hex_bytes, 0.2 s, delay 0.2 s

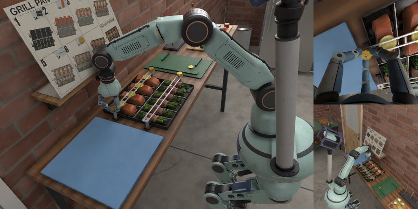R -255 625 792, -8 100 4, 98 7 21, 21, tips 0 -18 147, 17 9 147, -16 9 145. Base. Camera 692, -6 62 78, 100 10 0

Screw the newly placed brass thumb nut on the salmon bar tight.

800800800800800800CA48007CB80582F81D8037CD81E806800800800
